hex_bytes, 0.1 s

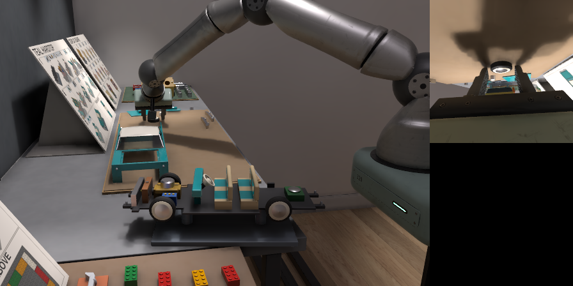R -199 296 1242, -12 71 70, -98 0 -18, 48. Base. Camera 323, 0 30 95, 100 0 0

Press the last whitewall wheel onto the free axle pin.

8048008038008008008FE800800800
